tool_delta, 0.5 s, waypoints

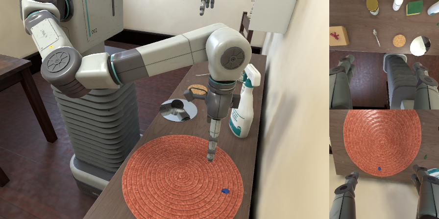R 127 407 424, 0 100 0, 22 0 98, 120, tips 0 -67 149, 12 71 148, -12 69 147. L 189 232 1074, 0 100 0, -39 0 -92, 126, tips 0 75 145, 12 -74 147, -12 -74 147. Camera 600, 0 60 80, 100 0 0

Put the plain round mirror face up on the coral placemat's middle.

R500502501500500499475t500532505i500495500m500492500 L500500500
